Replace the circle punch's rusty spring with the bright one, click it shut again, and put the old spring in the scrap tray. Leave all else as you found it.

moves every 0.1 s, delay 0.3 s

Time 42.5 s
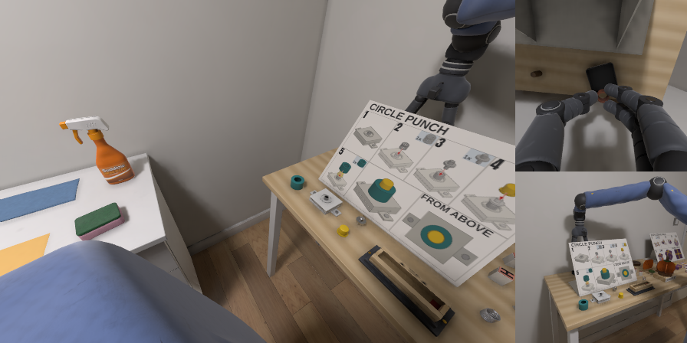C539 R629575394500600499446501584009t500483676i515515678m485515678e608471282

R498531499e513519505
R499516499
Rt500504498i500496498m500497499
R498498500
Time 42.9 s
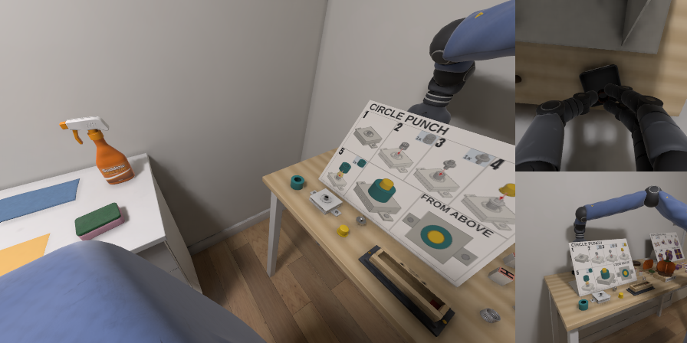C539 R629594394500600500446500584009t500483676i515515678m485515678e616481283

hold
Rt500505499
hold
hold
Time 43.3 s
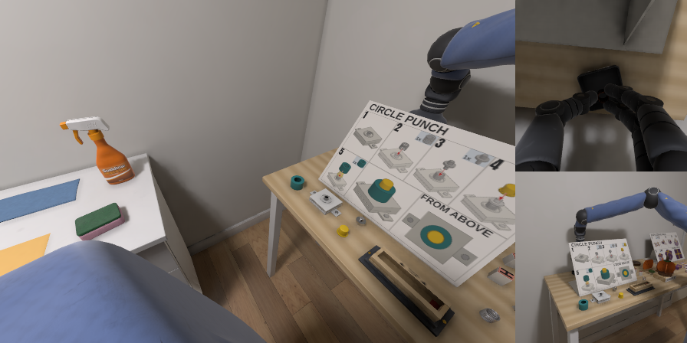C539 R629596394500600500446500584010t500483676i515515678m485515678e618483284

R499498499
hold
hold
hold
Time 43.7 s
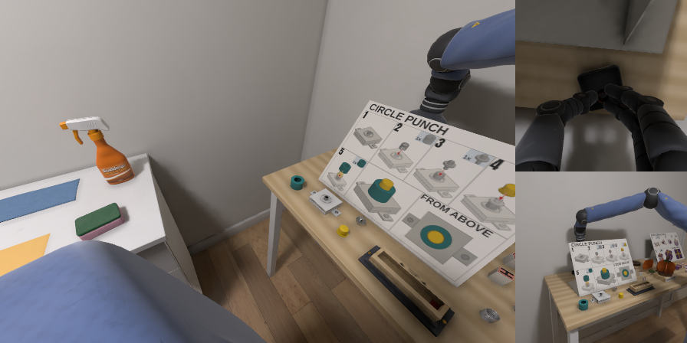C539 R629597394500600500446500584010t500483676i515515678m485515678e618483284

R499513501
R500526502
R500526502
R499517501t500504498i500497499m500498499
R497508499t500501500i500499500m500499500
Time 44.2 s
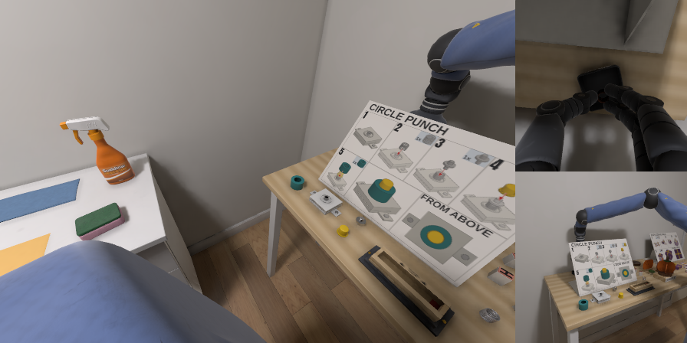C539 R629599394500600500446500584010t500483676i515515678m485515678e619484284

Rt500499500i500501500m500501500
Rt500498500i500502500m500502500
Rt500497500i500504500m500503500
Rt500497500m500503500
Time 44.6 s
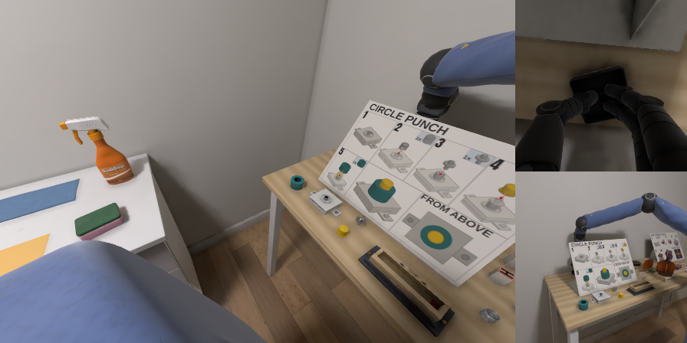C539 R629607394500600500446500584010t500483676i515515678m485516678e621489285

hold
hold
hold
Ri500501500
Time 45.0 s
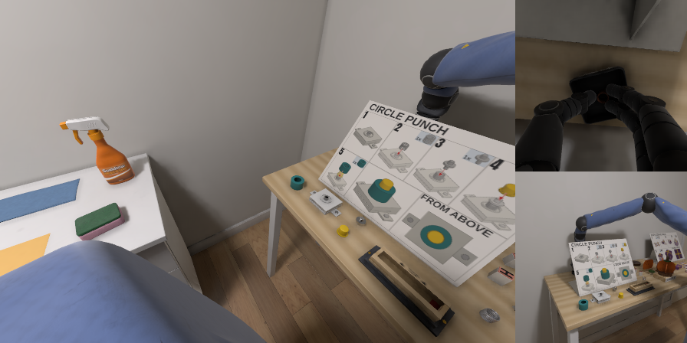C539 R629607394500600500446500584016t500480677i515518678m485518678e622489285

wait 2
R499483500
R499467500i500501500e489485499
R499455500i500501500e484479498
R498450500e482479498
R499447499m500501500e480479499
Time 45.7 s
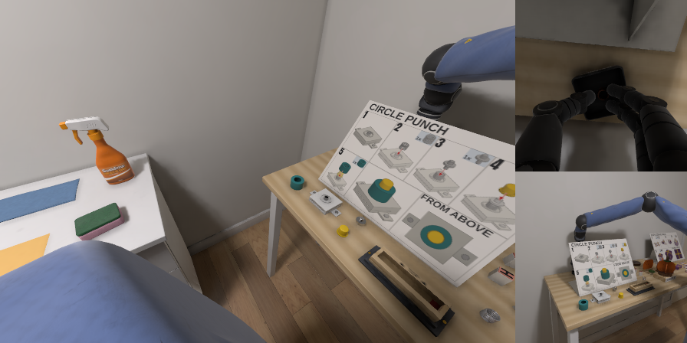C539 R629603394500600500446500584018t500479677i515519678m485519678e621488285

R499448498e479480499
R500447494e481478496
R500449488e484477492
R500450481e488475486
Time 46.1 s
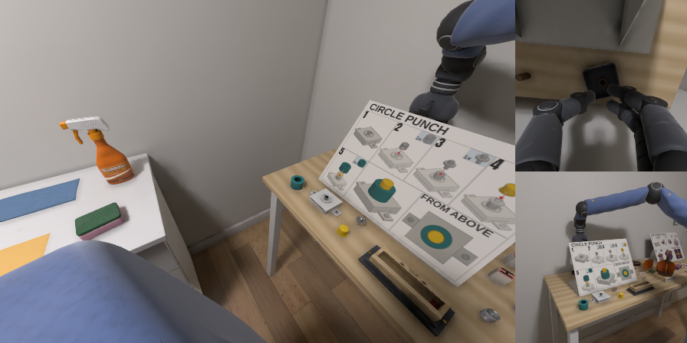C539 R630580394500600501446500584019t500479677i515520678m485520678e614477282

R500454474t500496500i500504500m500504500e491475481
R501458469499499500500t500494500i500505500m500505500
R501461465499497500500t500495500i500505500
R499465461499496501500
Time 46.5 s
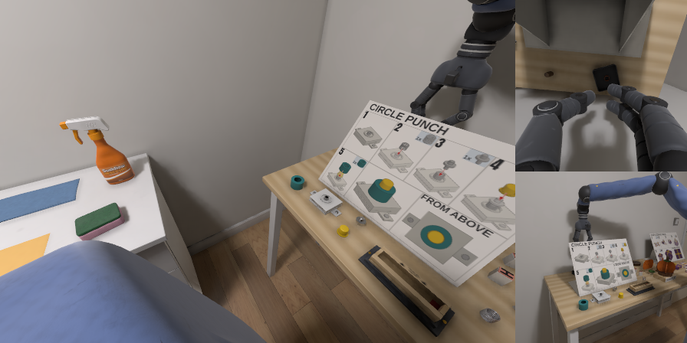C539 R630559387500600501446500584019t500478677i515520678m485520678e608465275

R498468458499496501500
R496476455499496500500
R493483451499496500500e507480455
R490491450499497500500e510484454
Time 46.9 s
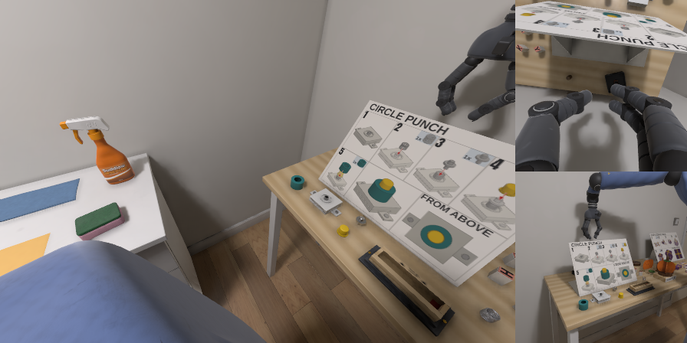C539 R631542371500600501442499582030t500473677i515525678m485525678e608452260

R488496449499496500500e514488452
R488500449499496501500e515492454
R488501449499496501500
R488503450499496500500
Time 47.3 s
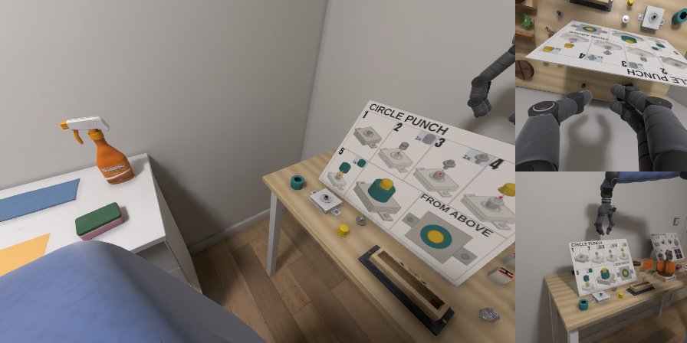C539 R628536350501600501438500578030t500473677i515526678m485525678e612443239

R488506450499496500500
R488514452499497501500e516504458
R489524455499497501500e518508462
R490533463499496501500e521513472
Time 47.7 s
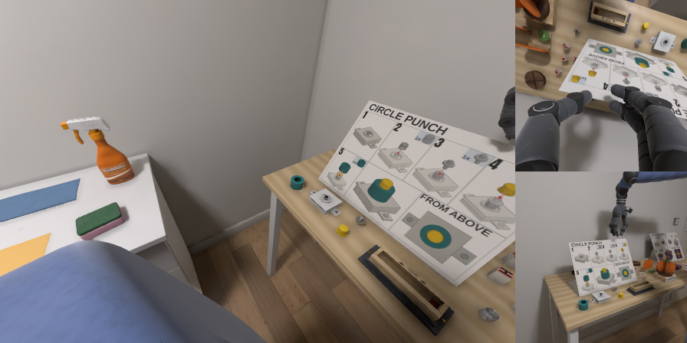C539 R624537328501600501433500574030t500473677i515526678m485525678e619440216

R491539468499496501500e523516478
R492542471499496500500e523518482
R492542472499496500500e523519484
R492541472500496500500e522519485
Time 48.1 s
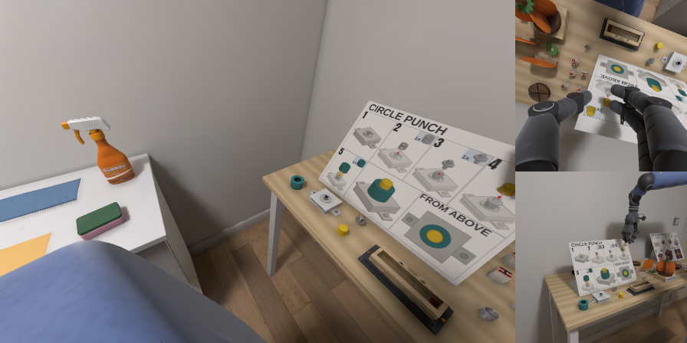C539 R620550309500600501429500570030t500473677i515526678m485525678e627443199

R492541473500496501500e521519485
R492542472500497501500e520520487
R493543472500497500500e520521489
R493543474500496500500e520522493
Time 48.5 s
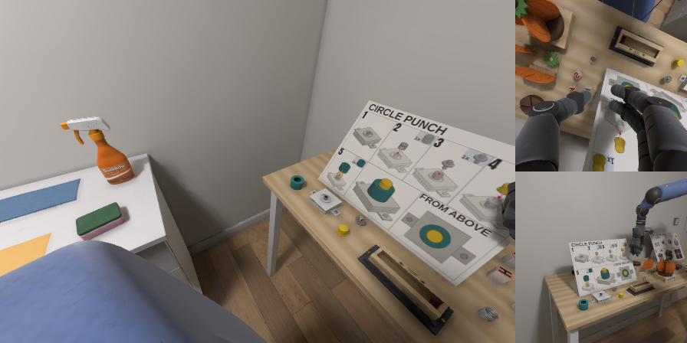C539 R617569297501600500425500566030t500473677i515526678m485525678e636450192

R493543478500496500500e520522496
R495540486e518521504
R497532494e515517508
R498518498e509511506
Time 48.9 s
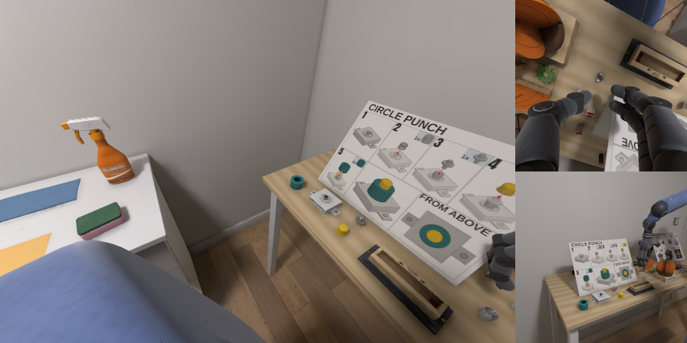C539 R615589285500600500421500561030t500473677i515526678m485525678e644458188

R498505499
hold
R499498500
hold
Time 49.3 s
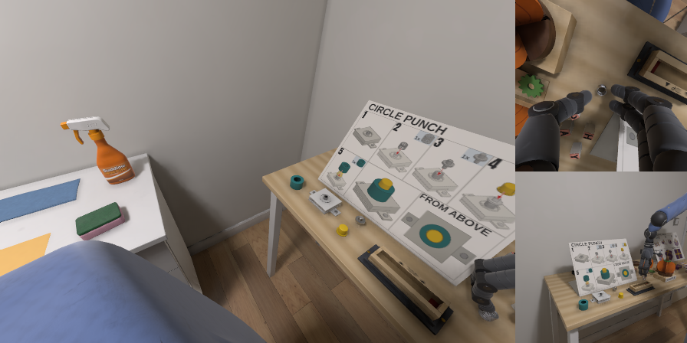C539 R614601282500600500421500561030t500473677i515526678m485525678e650465191

hold
R500508501e513516502
R501517501e522528504
R501518500e517524505
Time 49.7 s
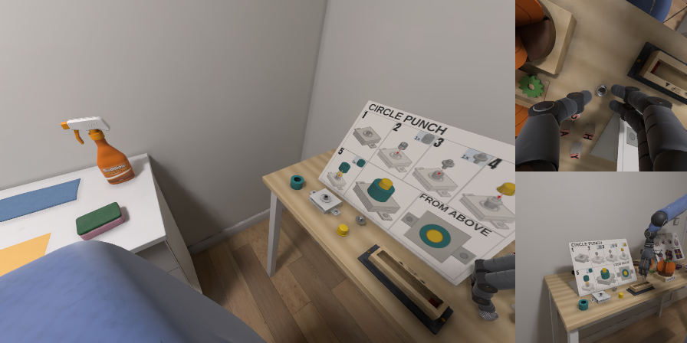C539 R614601282500600500421500561030t500473677i515526678m485525678e650465191

R499512500e509513504
R498504500e504505501
R498500500
hold
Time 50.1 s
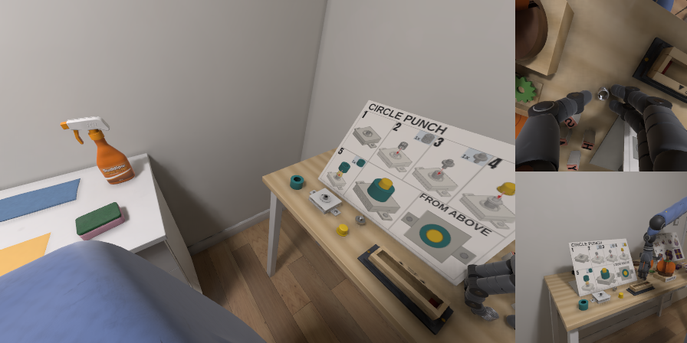C539 R614607282500600500421500561030t500473677i515526678m485525678e655472193

Rt500504500i500496500m500496500
Rt500505500i500495500m500495500
Rt500505500i500495500m500495500
Rt500505500i500495500m500495500
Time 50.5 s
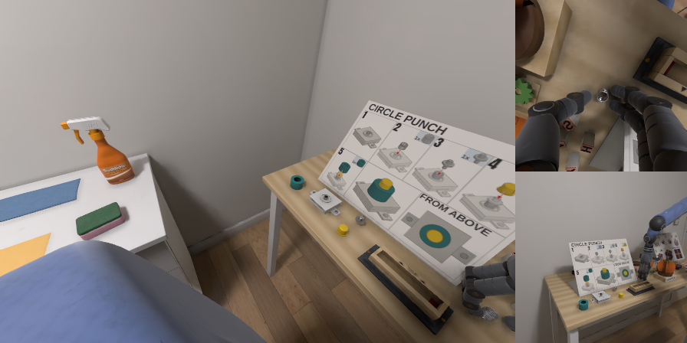C539 R615608282500600500421500561030t500473677i515526678m485525678e656473194

Rt500505500i500495500m500495500
Rt500505500i500495500m500495500
Rt500505500i500495500m500495500
Rt500501500i500495500m500495500
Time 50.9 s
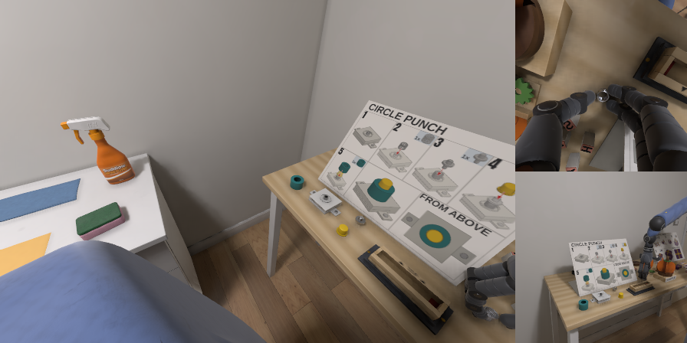C539 R615608282500600500421500561017t500479677i515520678m485519678e656473194

Rt500502499i500498499m500498499
Rt500505497i500497498m500497498
Rt500509496i500496497m500496497
Ri500495498m500495498
hold
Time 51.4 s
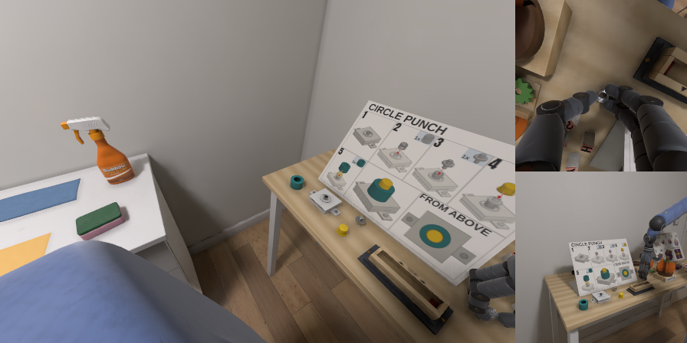C539 R615608282500600500421500561011t500482677i515515679m485515679e656473194

Rt500506498
hold
Ri500494498
hold
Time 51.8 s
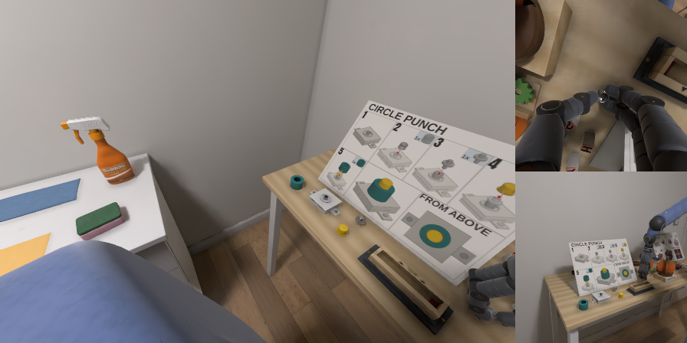C539 R615608282500600500421500561009t500484676i515516678m485515677e656473194

R499497500
R499485500
R497473501
R488471507500502500500
R477476514500504500500e488484512
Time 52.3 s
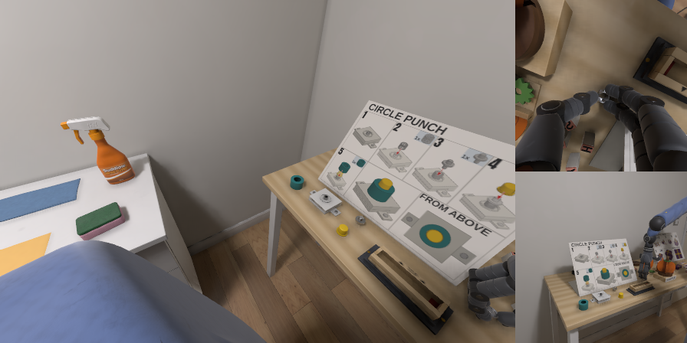C539 R615608282500600500421500561009t500484676i515516678m485515678e656473194

R467485521499505500500e487484527
R460491525499505500500e487487537
R459493528500505500500e488490540
R459493531501505501500e488492541
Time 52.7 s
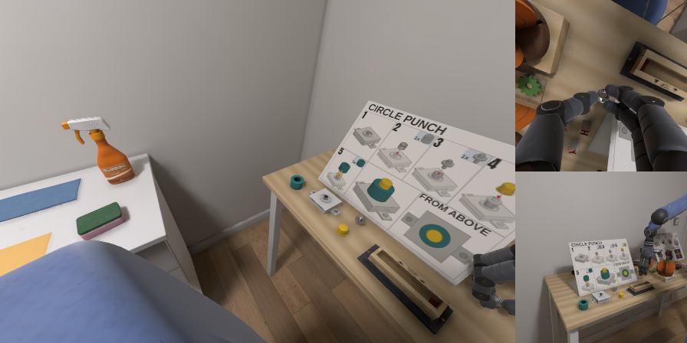C538 R610597285500600501422500563009t500484676i515516678m485515678e652467194

R462495533501505501500e487495542
R465498536500505501500e486498545
R468499540500505501500e486501545
R471499542501505501500e485502543
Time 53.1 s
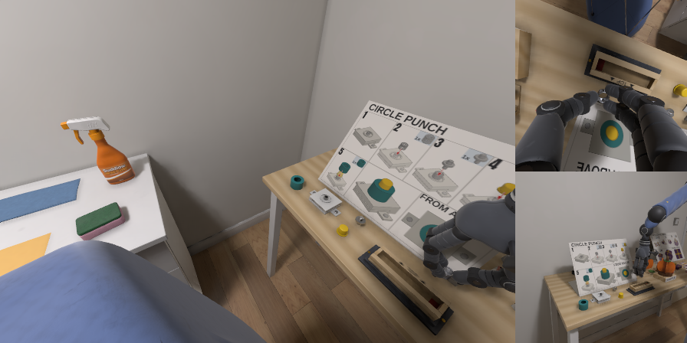C539 R592594297501600500428501569009t500484676i515516678m485515678e644461213

R472500543501505500500
R473501543501505500500
R474501544501505500500e482507542
R475501544501505500500e480506540
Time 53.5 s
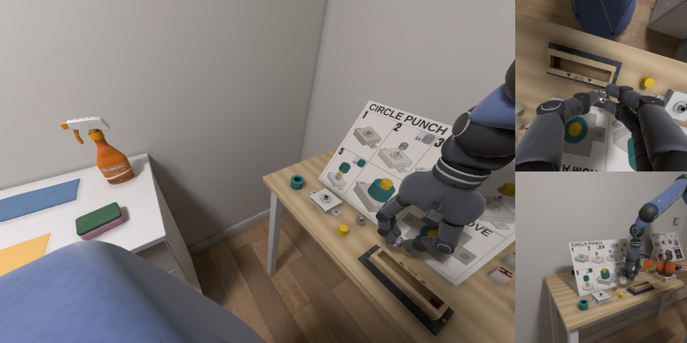C539 R578593314500600500433500575009t500484676i515516678m485515678e636459234

R474501544501504500500e479507539
R474501543501504500500e478508538
R475501542501505500500e478509536
R477503539501505500500e480510533
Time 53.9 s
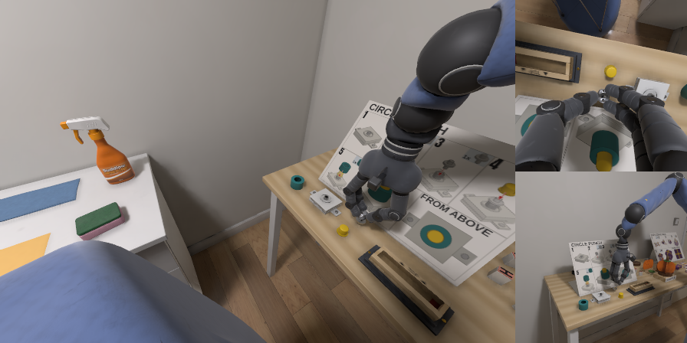C539 R567594333501600499439501580009t500484676i515516678m485515678e626461253

R484511527e488512526
R490516514501501500500e496513518
R496512506e501509509
R499503501
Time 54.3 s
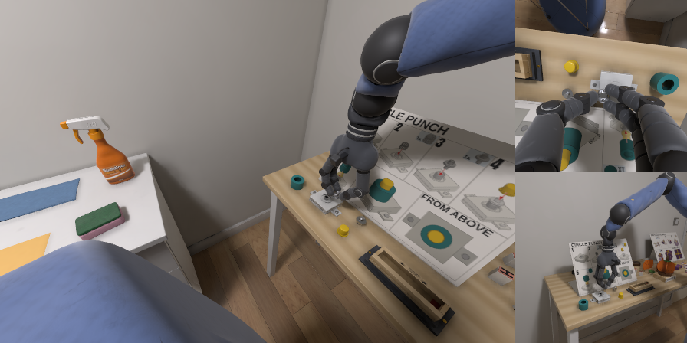C539 R556595352500600499445501584009t500484676i515516678m485515678e615464269

hold
hold
R499501499
R499504499
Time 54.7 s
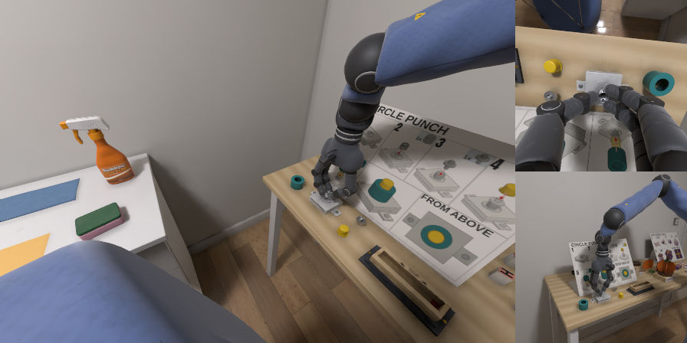C539 R554600356500600500446500584009t500484676i515516678m485515678e613467274

R499505499
R499504500
R499502500
hold
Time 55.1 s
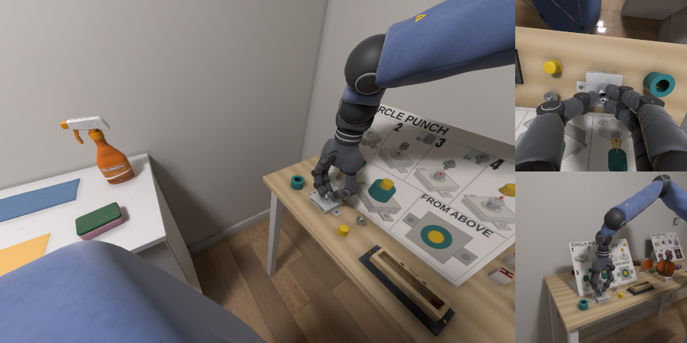C539 R554601355500600500446500584009t500484676i515516678m485515678e614468275

hold
R499501500
R499502500t500504499i500496499m500496499
Rt500501500i500499500m500499500
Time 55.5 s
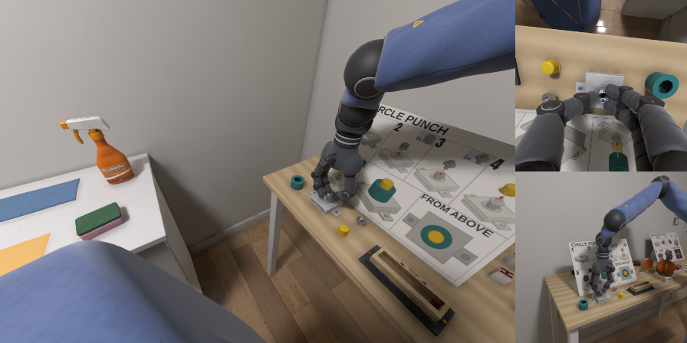C539 R554602355500600500446500584009t500484676i515516678m485515678e614469275

Rt500499500i500501500m500501500
Rt500498500i500502500m500502500
Rt500497500i500504500m500504500
R499500500t500496500i500504500m500505500
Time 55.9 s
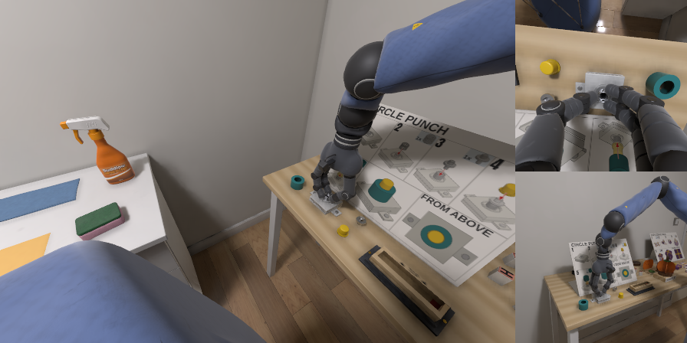C539 R554603355500600500446500584010t500483676i515516678m485515678e614469276

Rt500492500i500509500m500509500
Ri500507500
Rt500495500i500507500
Ri500503500
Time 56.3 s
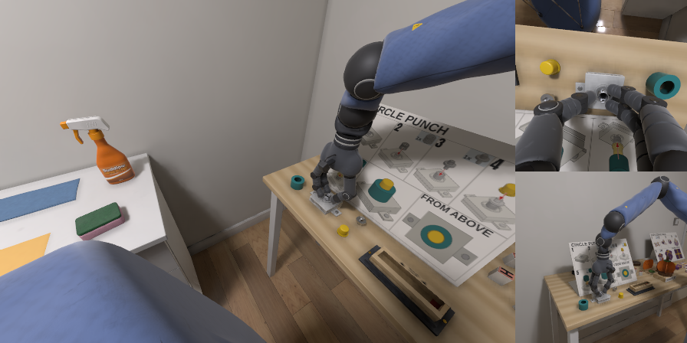C539 R554603355500600500446500584018t500479677i515520678m485519678e614469276

Ri500501500
Ri500499500
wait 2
R499486500
R500474498
R505474492e502485483
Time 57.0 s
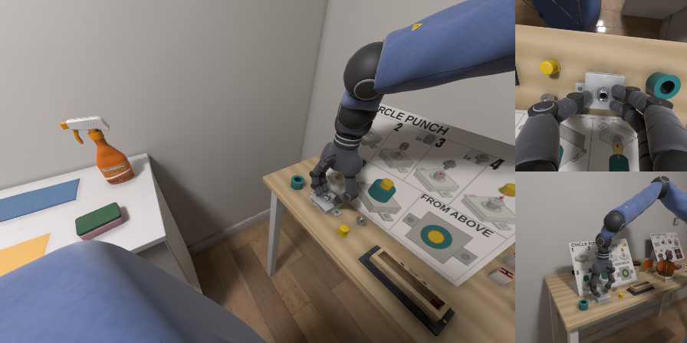C539 R554603355500600500446500584031t500473677i515526678m485526678e614469276

R512482485e509488479
R521491477e518494475
R529498471e525498470
R530502468e526500469
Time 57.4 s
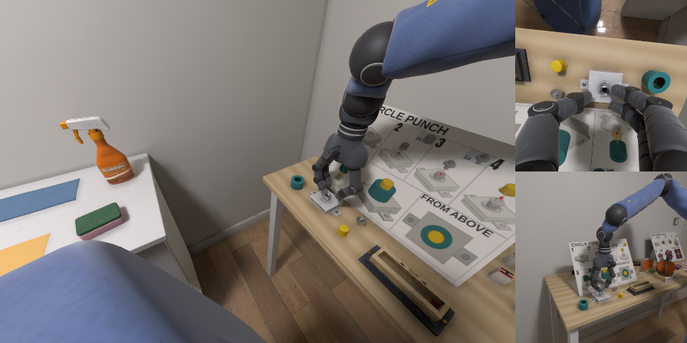C539 R555595354500600500446500584031t500473677i515526678m485526678e614465271

R527504470e524501472
R519510478e518505484
R510516487e513509496
R503512495e506507502
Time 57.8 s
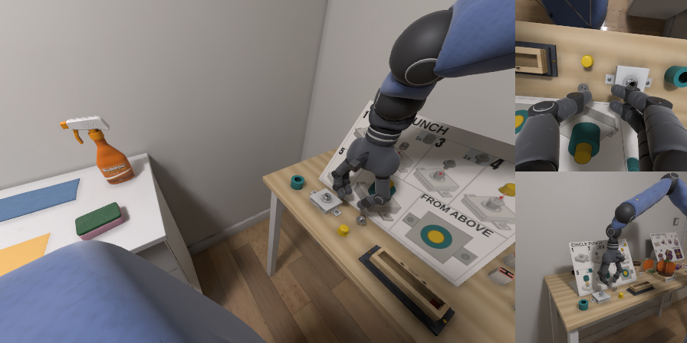C539 R567594342500600501446499584031t500473677i515526678m485526678e624463258

hold
hold
hold
R500510500
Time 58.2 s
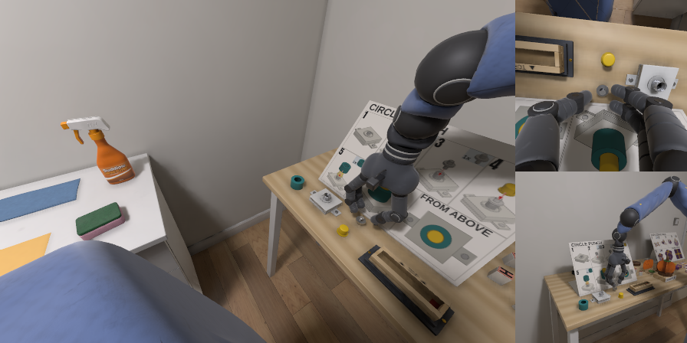C539 R573599336500600500446500584031t500473677i515526678m485526678e630465254

R500520501
R500520501
R499513500
R498506499
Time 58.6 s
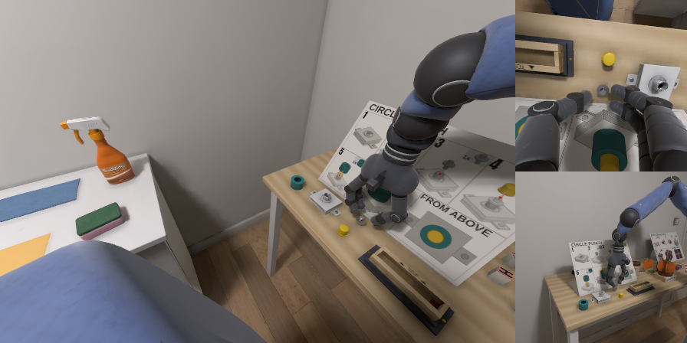C539 R573601336500600500446500584031t500473677i515526678m485526678e630466255

hold
hold
hold
Rt500505500i500496500m500495500
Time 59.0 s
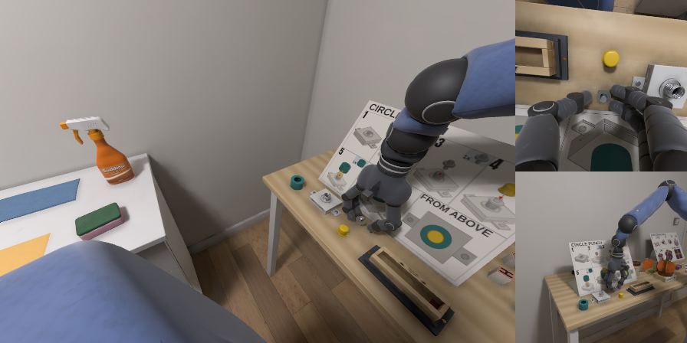C539 R573608335500600500446500584031t500473677i515526678m485526678e632470258

hold
Rt500505500i500496500
Rt500505500i500496500m500495500
Rt500505500i500496500m500495500
Rt500505500i500495500m500495500
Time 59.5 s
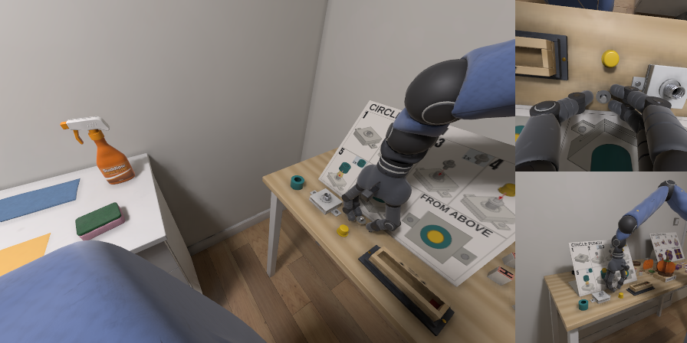C539 R573608336500600500446500584024t500476677i515523678m485523678e632470258

Rt500501500i500499500m500499500
Rt500503498i500497499m500498499
Rt500506497i500495498m500496498
Rt500508497i500494498m500495498
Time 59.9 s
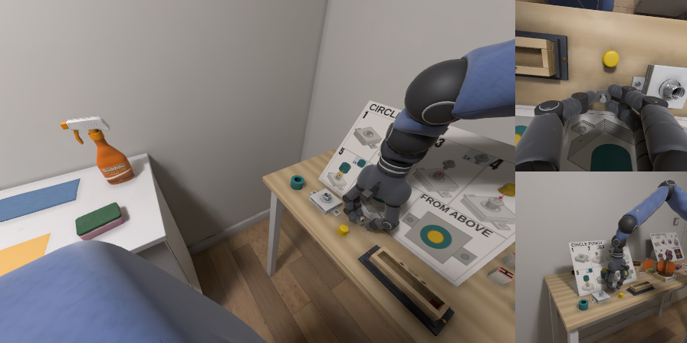C539 R573608336500600500446500584017t500480677i515521678m485519678e632470258

Ri500494498
hold
hold
R499485501i500493498e497492493
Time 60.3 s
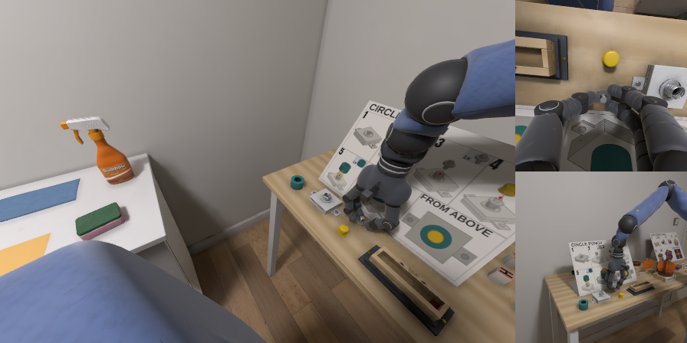C539 R573608336500600500446500584016t500481676i515520678m485518678e632470258

R497472502e493484489
R489470509e489486497
R481477518e484491510
R473484528e477495522
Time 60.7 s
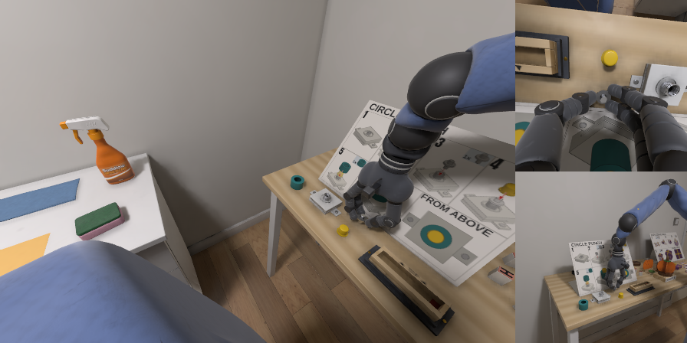C539 R573603336500600500446500584015t500481676i515520678m485518678e631468257

R469489533e474499529
R468493533e475502530
R472496528e479504526
R482507518e489508520
